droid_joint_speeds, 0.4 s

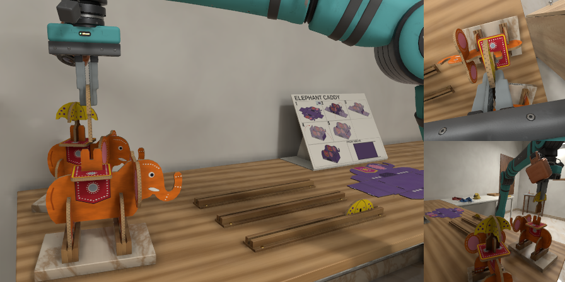R joints -44 21 61 0 98 63, 631 554 296, 0 0 -100, 33 94 0, 5. Camera 19 754 348, 77 -60 -20, -61 -79 2

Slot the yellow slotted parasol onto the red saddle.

[0.00, 0.00, 0.01, 0.00, -0.01, 0.00, 1.00]
